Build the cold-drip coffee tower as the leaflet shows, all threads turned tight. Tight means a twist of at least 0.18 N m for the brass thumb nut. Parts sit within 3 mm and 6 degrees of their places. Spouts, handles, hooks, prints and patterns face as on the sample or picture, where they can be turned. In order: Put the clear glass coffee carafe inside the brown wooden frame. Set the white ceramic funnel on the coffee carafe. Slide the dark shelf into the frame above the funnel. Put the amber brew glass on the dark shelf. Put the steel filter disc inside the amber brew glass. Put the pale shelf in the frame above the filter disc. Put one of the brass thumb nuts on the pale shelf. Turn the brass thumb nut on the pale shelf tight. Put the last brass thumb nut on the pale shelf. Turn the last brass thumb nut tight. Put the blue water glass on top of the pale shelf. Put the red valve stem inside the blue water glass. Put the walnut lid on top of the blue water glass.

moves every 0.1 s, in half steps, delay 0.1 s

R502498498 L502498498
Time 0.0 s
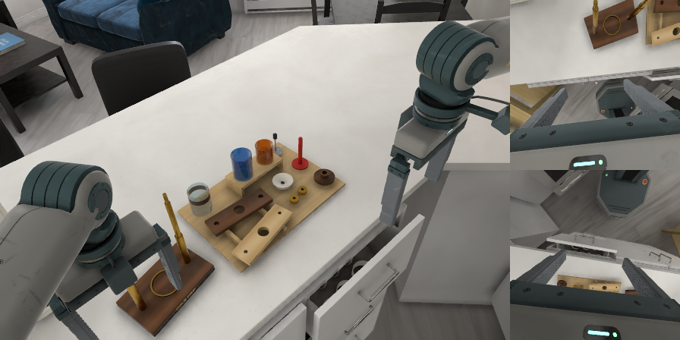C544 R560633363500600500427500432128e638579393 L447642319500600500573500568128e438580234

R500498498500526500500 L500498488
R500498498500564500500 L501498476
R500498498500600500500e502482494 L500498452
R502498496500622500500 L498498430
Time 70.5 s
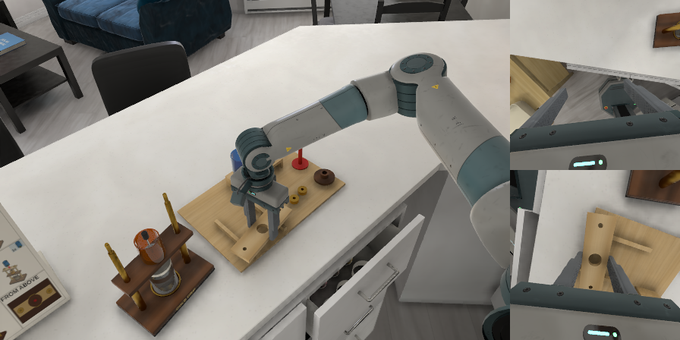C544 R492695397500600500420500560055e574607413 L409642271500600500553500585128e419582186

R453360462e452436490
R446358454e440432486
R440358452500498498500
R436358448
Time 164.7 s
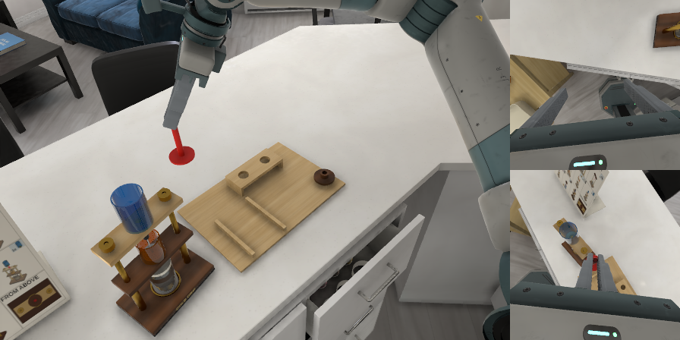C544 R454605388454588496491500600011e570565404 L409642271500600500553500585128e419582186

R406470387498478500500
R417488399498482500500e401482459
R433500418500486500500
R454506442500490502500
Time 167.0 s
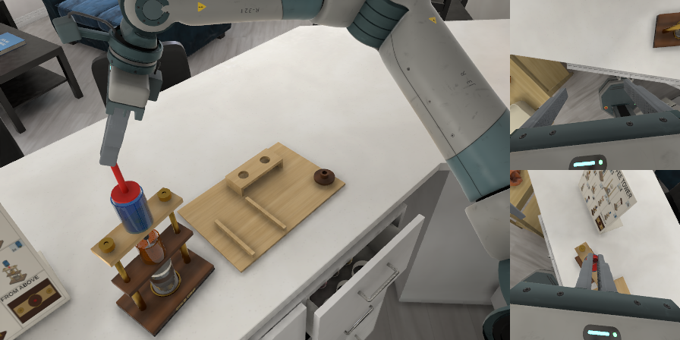C544 R435605366454588489477500597011e547561395 L409642271500600500553500585128e419582186

R504572498
R502582500
R502578500
R502564500e496526510
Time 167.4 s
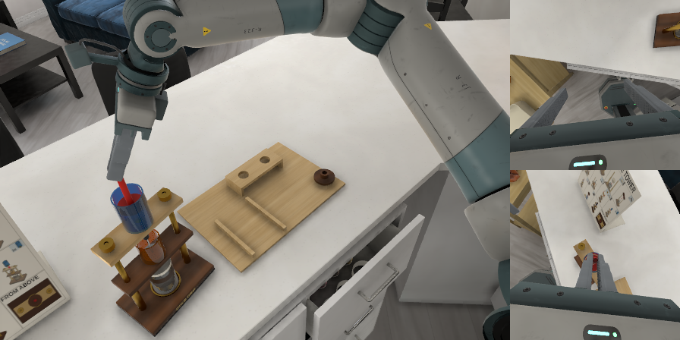C544 R435616366454588489477500597011e547567398 L409642271500600500553500585128e419582186

R504542498
R504524498
hold
hold
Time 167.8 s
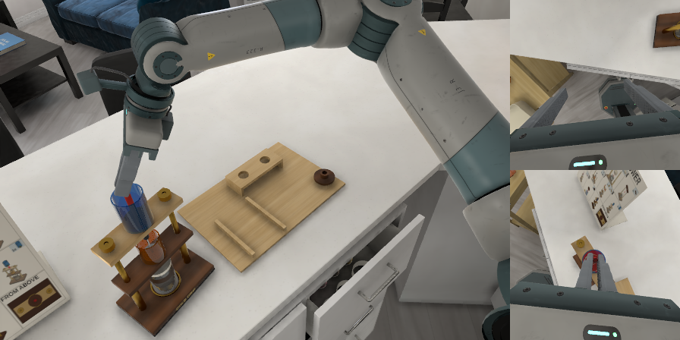C544 R435623366454588489477500597011e547568399 L409642271500600500553500585128e419582186

hold
R502500500500500500517
hold
hold
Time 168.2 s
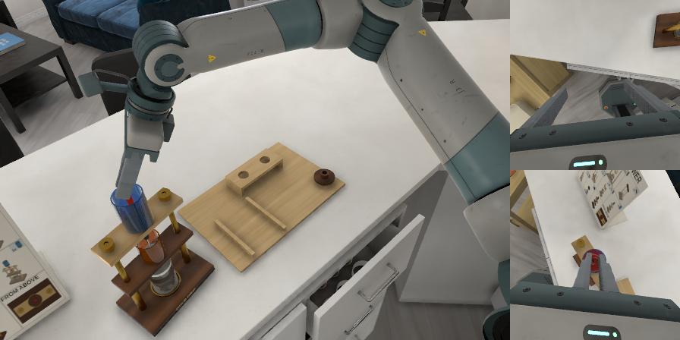C544 R435624366454588489477500597028e547568399 L409642271500600500553500585128e419582186

hold
R504494498
R516482503
R534466511
R563450530500502500500
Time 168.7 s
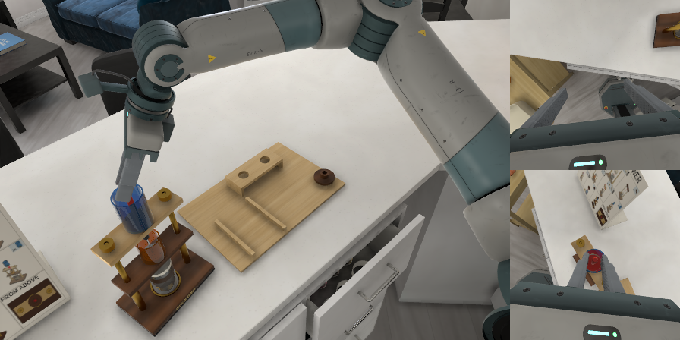C544 R435623366455588489477500597028e547568399 L409642271500600500553500585128e419582186

R590444549
R610460570500504500500
R619486582500504500500e615520536
R621520590500504500500
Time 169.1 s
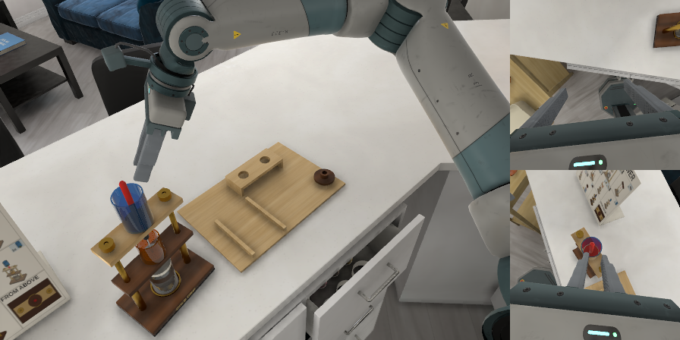C544 R448616374454588490478500598028e564568404 L409642271500600500553500585128e419582186

R617546592500504500518
R613566590
R609576588500504498500
R607582584500504498500e607566520
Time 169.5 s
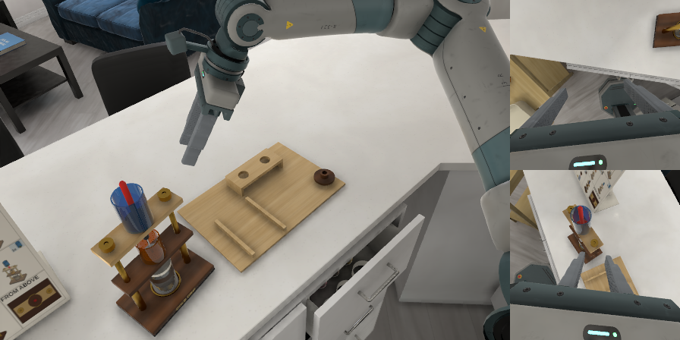C544 R466622388453588491480500598046e583577409 L409642271500600500553500585128e419582186

R605586584500504498500e604568514
R603588582e604568508
R603592582500504500500e600568501
R601592580e598562495
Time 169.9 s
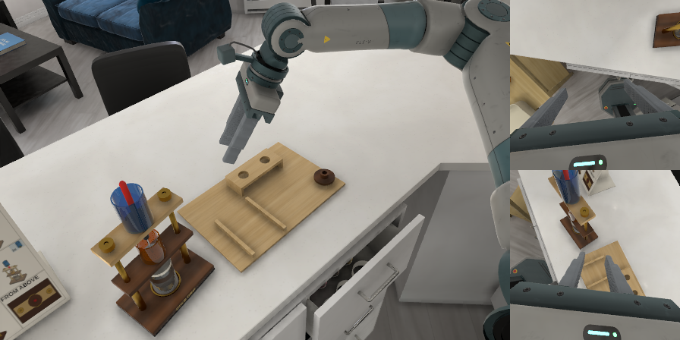C544 R480634400454588491482500598046e596585411 L409642271500600500553500585128e419582186

R601594580500504500500e592562491
R599594579
R599596579500504498500
R599596579
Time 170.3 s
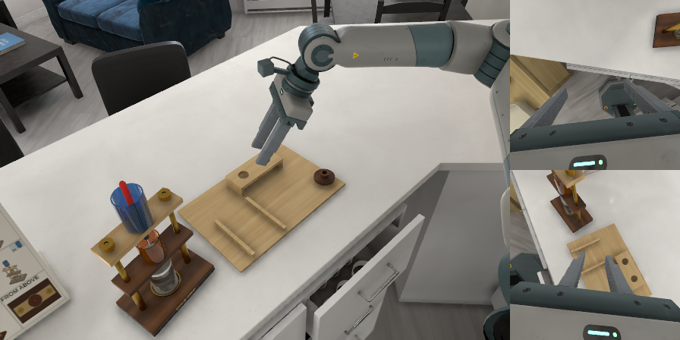C544 R495649413453588492483500599046e612595410 L409642271500600500553500585128e419583186

R599596579502504498500
R599596579502504500500
R597596577502504500500
R597598577500504500500
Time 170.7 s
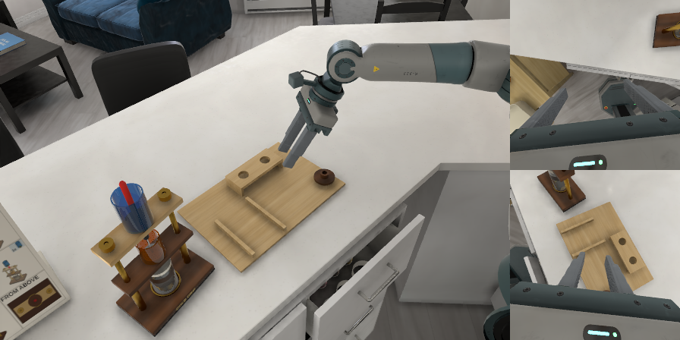C544 R510664425453588493485500599046e624603407 L409642271500600500553500585128e419583186

R595598577500504500500
R593598575
R588594569502504498500
R574580557502504498500
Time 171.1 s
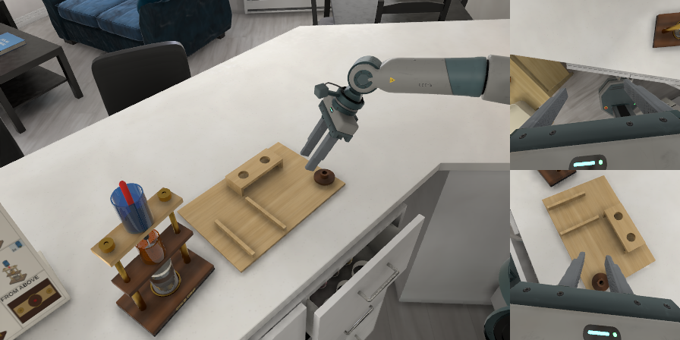C544 R524679437453588493487501599046e632608403 L409642271500600500553500585128e419583187

R557564542
R535542527
R522526515
hold
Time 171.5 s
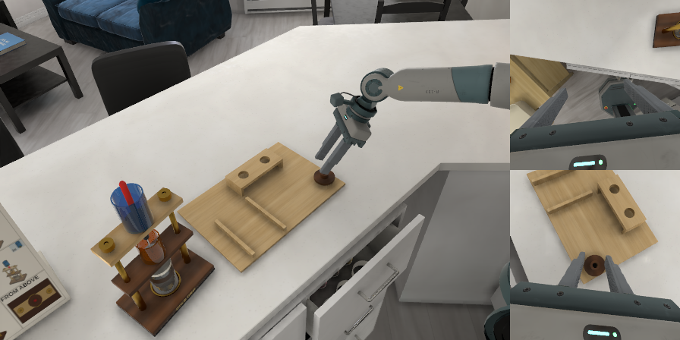C544 R535691446453588494488500599046e634610402 L409642271500600500553500585128e419583187

hold
hold
hold
hold
hold
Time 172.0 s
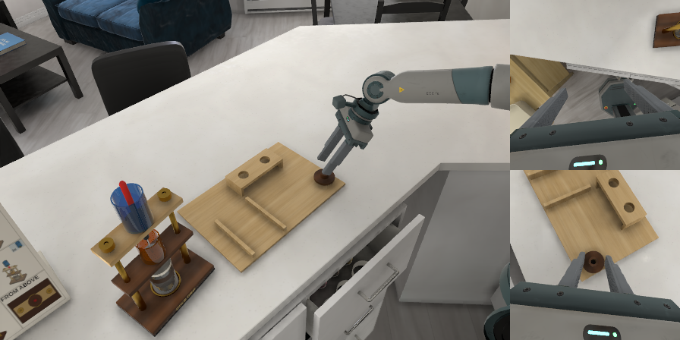C544 R536693447454588494488500599046e634610402 L409642271500600500553500585128e419583187

R498496496
R498496494
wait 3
R500514496
R502530496
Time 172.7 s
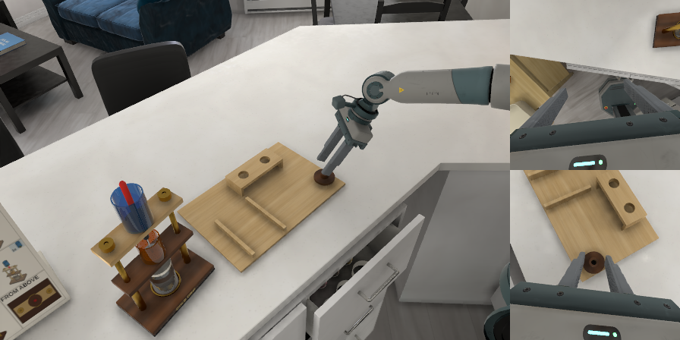C544 R535693446454588494488500599046e634610402 L409642271500600500553500585128e419583187

R502540496
R502538498
R500526498
R500514498
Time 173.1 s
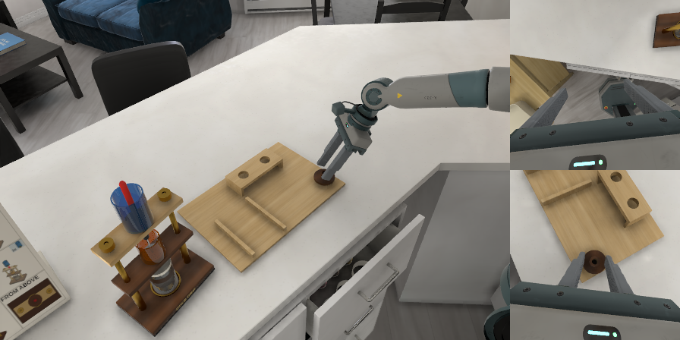C544 R535698446454588494488500599046e633611403 L409642271500600500553500585128e419583187

hold
hold
hold
R500498498500500500474
hold
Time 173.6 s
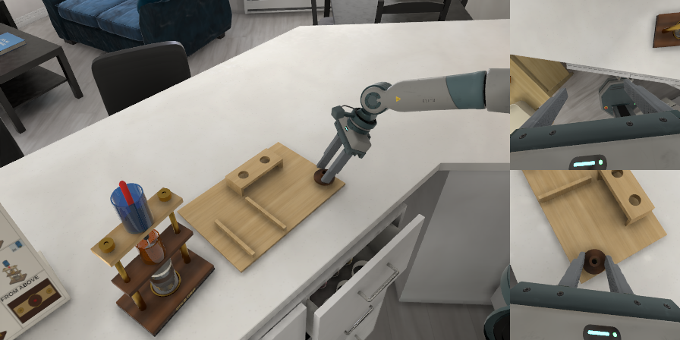C544 R535700446454588494488500599046e632611403 L409642271500600500553500585128e419583187

hold
hold
R500494496
R498480494
R492458490
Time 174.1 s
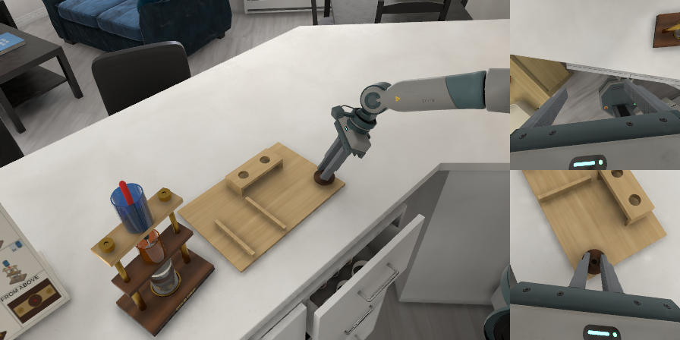C544 R535700446454588494488500599024e632611403 L409642271500600500553500585128e419583187

R475428477
R457406463500498500500
R438394446
R426390437500496500500
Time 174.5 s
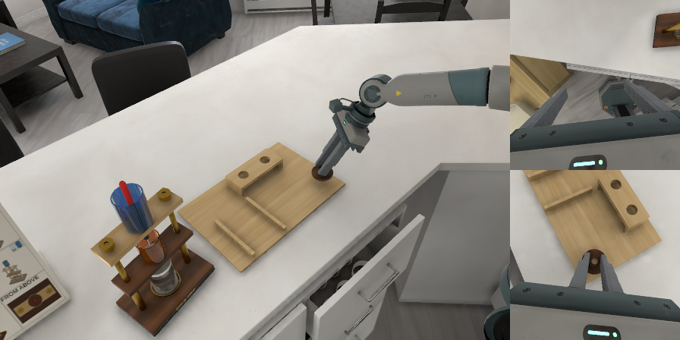C544 R531690443453588494488500599024e633610403 L409642271500600500553500585128e419583187

R418392431e465476515
R414394429500496500500e457468519 Le500498504
R412396427
R411396425500496500500
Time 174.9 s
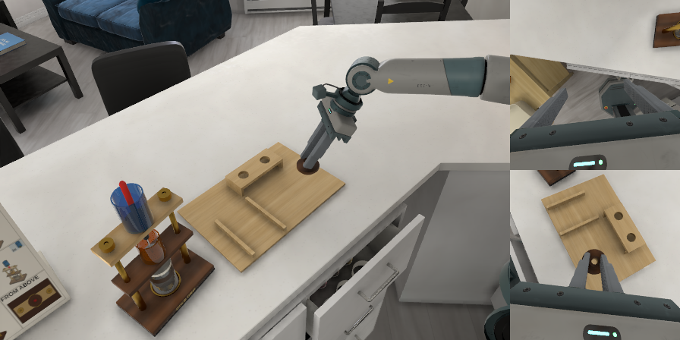C544 R520676434454588494487500599024e630607404 L409642271500600500553500585128e418582187

R409392423
R409398421500496500500
R409402421500496502500
R409402423500496502500
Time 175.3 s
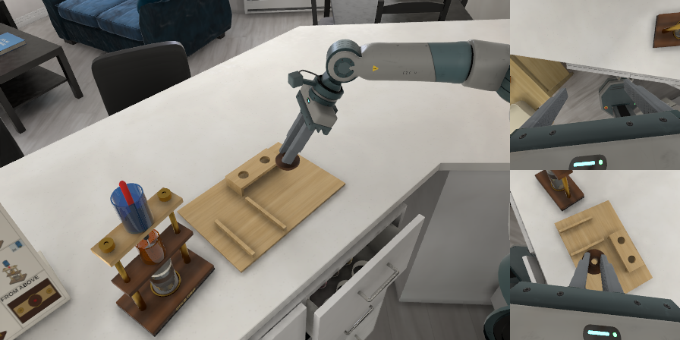C544 R507660423454589493485500599024e621601408 L409642271500600500553500585128e419582187

R409404421500496502500e409444517
R407404421500496500500e408434513
R407406421500496500500
R405406421500496500500
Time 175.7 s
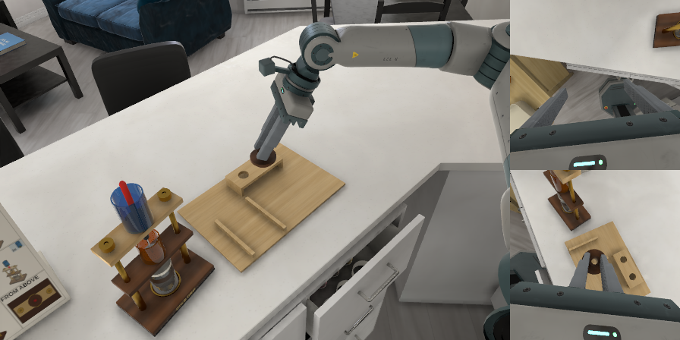C544 R490644410454588492483500599024e605591411 L409642271500600500553500585128e419582187

R405408419
R403410419500496502500
R403414417
R401416417500496502500e387434482
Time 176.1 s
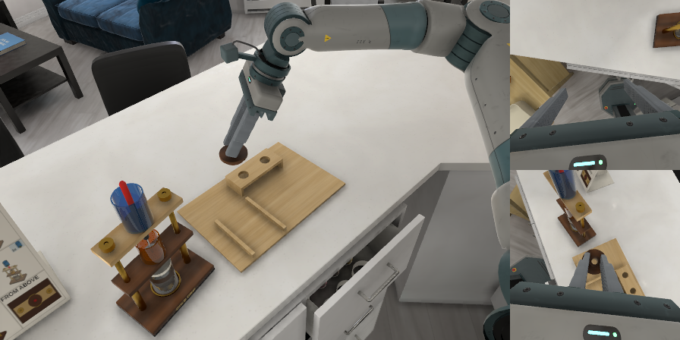C544 R475630399454589491481500598024e589581410 L409642271500600500553500585128e419582186

R399420414500496500500e387434476
R397424414e381434468
R397430412500496500500e379440464
R395436410e379446458
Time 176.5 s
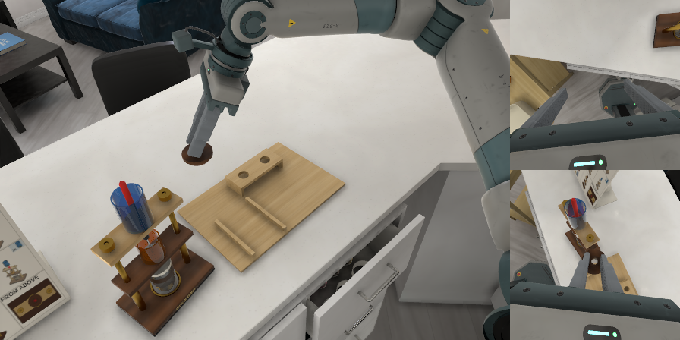C544 R460619386455589490479500598024e571571406 L409642271500600500553500585128e419582186

R395444410500496502500e380452454
R397456412
R411470425
R428484439500498502500
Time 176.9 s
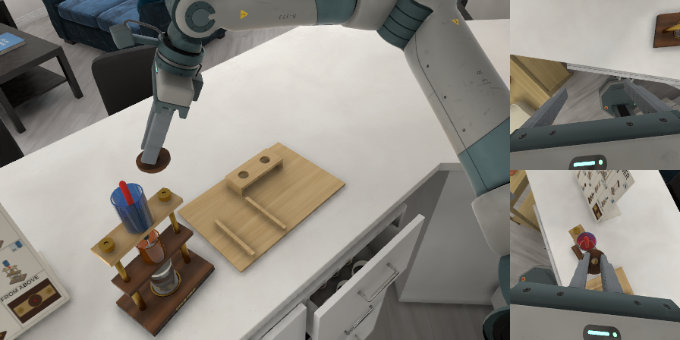C544 R443610373455589489477500597024e554563399 L409642271500600500553500585128e419582186

R451494458
R469498473
hold
R494498492
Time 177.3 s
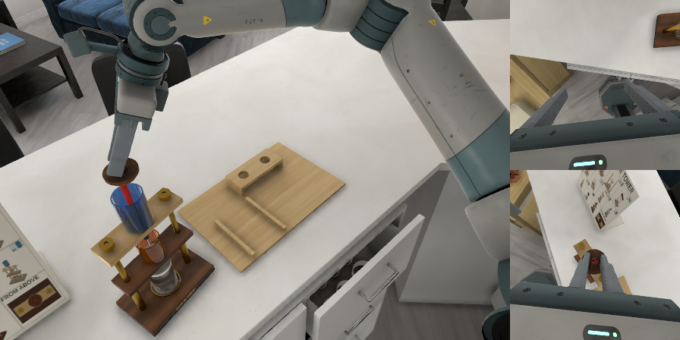C544 R435609366455588489477500597024e548562396 L408642271500600500553500585128e419582186

hold
R502498498
hold
hold
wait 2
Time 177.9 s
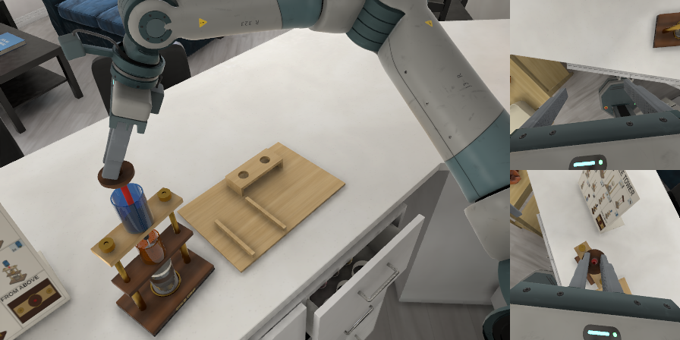C544 R434609365454588489477500597024e546562396 L409642271500600500553500585128e419582186

R506500502
hold
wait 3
R504502498
R502508498
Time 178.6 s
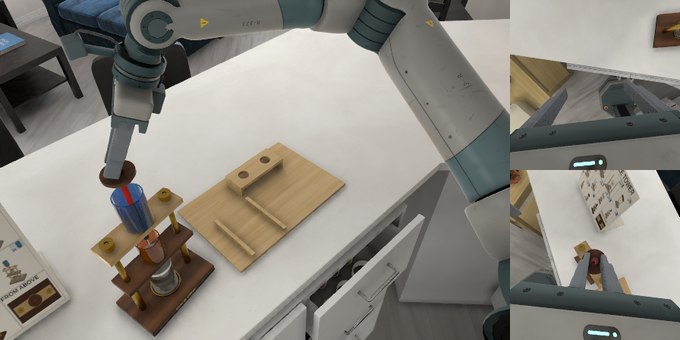C544 R434610366454588489477500597024e547563396 L409642271500600500553500585128e419582186

R502516498
R502524498
R504536500
R504546500
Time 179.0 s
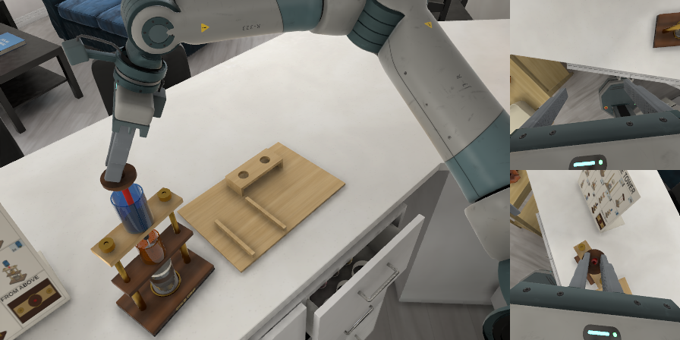C544 R434613366454588489477500597024e547564397 L409642271500600500553500585128e419582186

R504550500
R502548498
R502536498e494512502
R502522498e494506500
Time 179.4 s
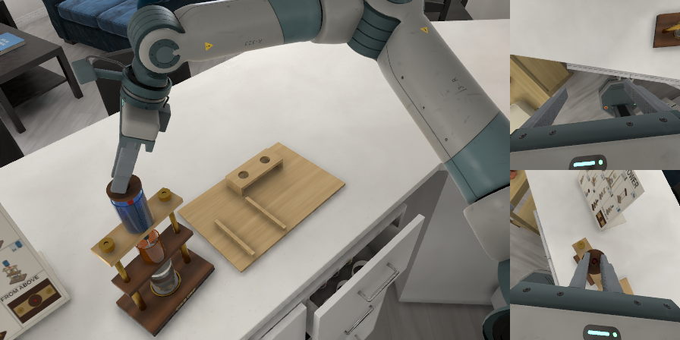C544 R434619366454588489477500597024e547567398 L409642271500600500553500585128e419582186

hold
hold
hold
hold
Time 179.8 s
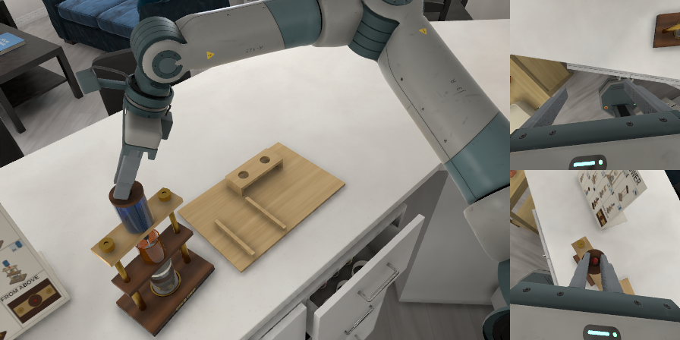C544 R434622366454588489477500597024e547567398 L409642271500600500553500585128e419582186

R502500500500500500518
hold
hold
hold
R506496498
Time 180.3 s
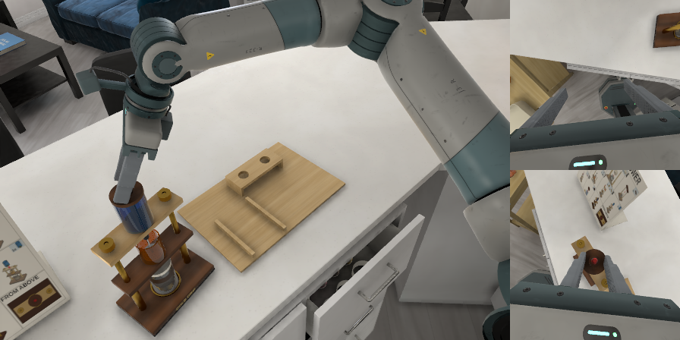C544 R434622366454588489477500597042e547567398 L409642271500600500553500585128e419582186

R518486501
R536476505
R566464514
R595460521500500500528
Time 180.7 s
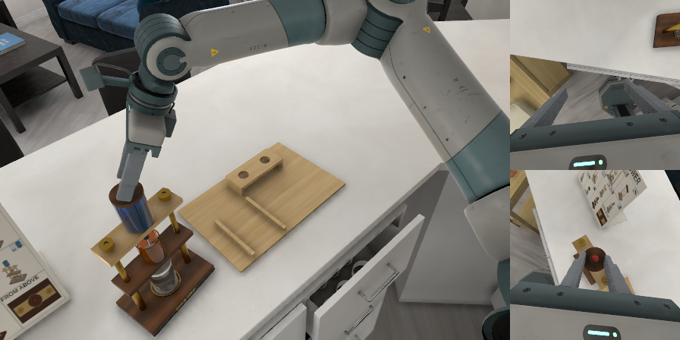C544 R438620367454588489477500597042e551566399 L408642271500600500553500585128e419582186

R621464526
R635472529
R639482531
R635490529e621520526
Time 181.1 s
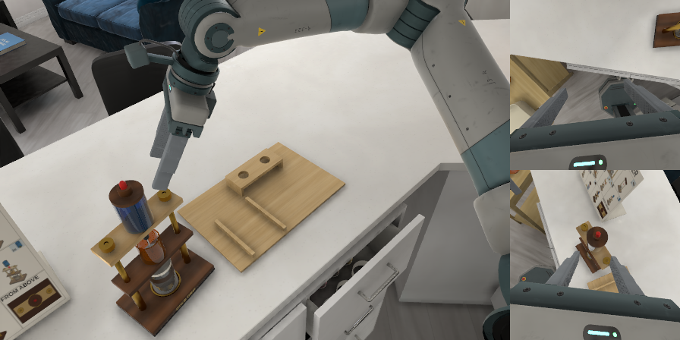C544 R457615371454588489477500597070e569567405 L409642271500600500553500585128e419582186

R615496524
R591498517
R566500512
R546500508
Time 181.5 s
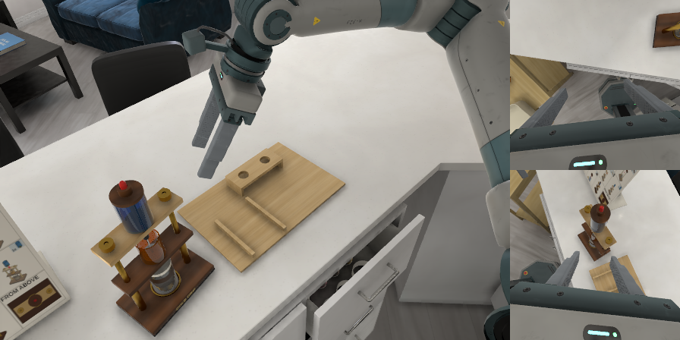C544 R473615375454588489477500597070e584570407 L409642271500600500553500585128e419582186

R528500503
hold
hold
hold
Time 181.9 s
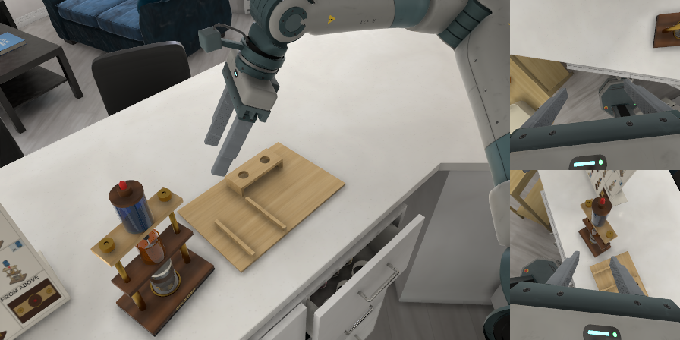C544 R476615375454588489477500597070e587571408 L409642271500600500553500585128e419582186

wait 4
R500498496
hold
hold
hold
R502498498
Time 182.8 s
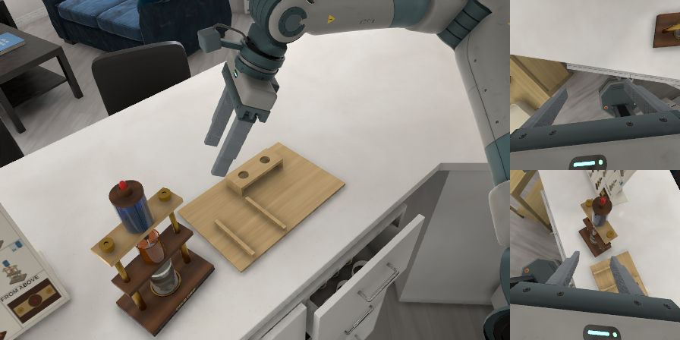C544 R476615375455588489477500597070e586571408 L409642271500600500553500585128e419582186

hold
hold
hold
hold
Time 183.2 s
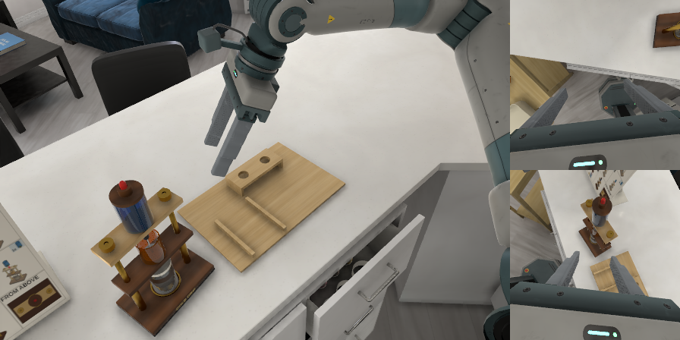C544 R476615375454588489477500597070e586571408 L409642271500600500553500585128e419582186

hold
hold
hold
hold
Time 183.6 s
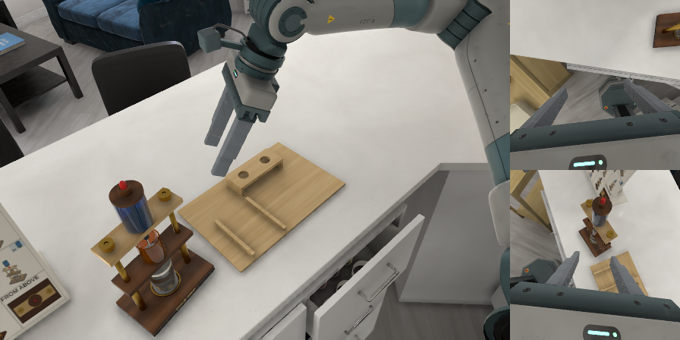C544 R476615375454588489477500597070e586571408 L409642271500600500553500585128e419582186

done
